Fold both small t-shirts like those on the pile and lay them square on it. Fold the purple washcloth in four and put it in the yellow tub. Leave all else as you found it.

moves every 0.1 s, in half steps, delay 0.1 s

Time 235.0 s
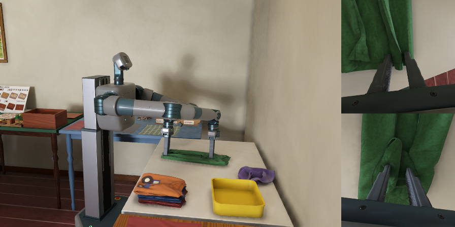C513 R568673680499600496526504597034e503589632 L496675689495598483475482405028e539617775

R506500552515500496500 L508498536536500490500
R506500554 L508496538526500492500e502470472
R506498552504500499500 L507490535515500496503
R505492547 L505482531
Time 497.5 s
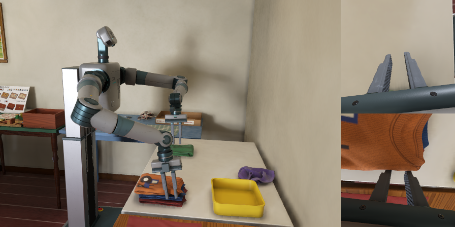C513 R506667538516598489598483492028e420567522 L512645656505598479401507510028e516565755

R491498543 B504483500
R491498541 B504483500
R491496541 B504484500
R492496539 B505485500
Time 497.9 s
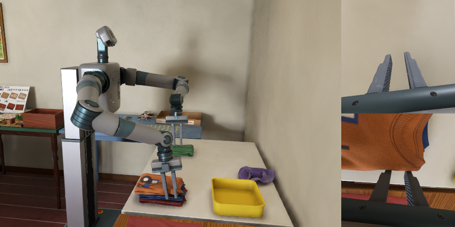C513 R505668538516598489598483492028e422568515 L513645648505598479401507510028e517565748

R494496540 B504485500
R494498538 B504485500
R492498535 L498498502 B504486500
R491498533 B504487500
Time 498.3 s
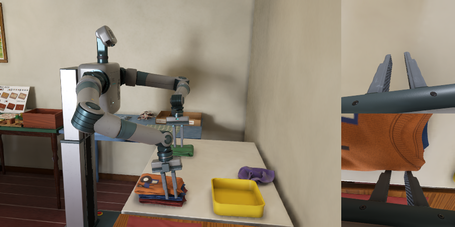C513 R506667538516598489598483492028e424569509 L514645642505598479401507510028e518565741

R493496533 B503488500
R493496533 B503488500
R493496529 B503489500
R494498527 B503490500
